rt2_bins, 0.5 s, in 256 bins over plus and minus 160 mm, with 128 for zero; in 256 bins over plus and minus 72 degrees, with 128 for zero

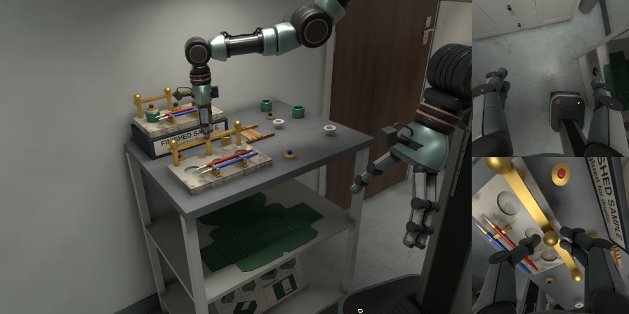R 594 -354 105, -1 0 -100, -22 -97 0, 29, tips 0 -24 146, 12 23 147, -12 22 147. L 431 241 172, 42 0 -91, 0 -100 0, 126, tips 0 75 145, 12 -74 147, -12 -74 147. Base. Camera 782 636 534, -24 -85 -46, -95 30 -6

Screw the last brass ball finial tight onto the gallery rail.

0 127 128 128 128 127 234 196 128 128 128 128 128 128 128 128 128 128 128 128 128 128 128 0 128 128 128 128 128 128 128 128 128 128 128 128
